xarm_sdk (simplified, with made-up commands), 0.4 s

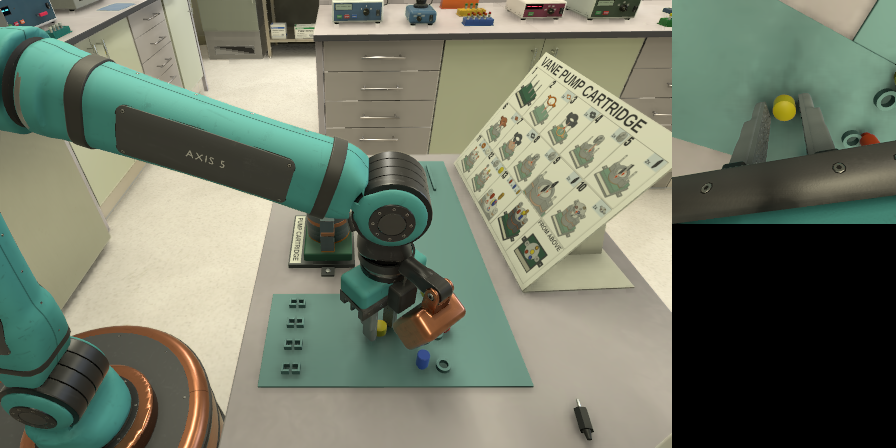R 665 -44 16, 0 0 -100, 79 61 0, 29. Camera 609 -406 496, -1 78 -63, 100 0 -1
arm.set_servo_cartesian([665.2, -44.4, 16.2, 179.9, 0.1, 127.6])
arm.set_gripper_position(221)

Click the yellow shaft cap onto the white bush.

arm.set_servo_cartesian([665.7, -43.8, 24.0, 180.3, 0.0, 127.6])
arm.set_gripper_position(2)
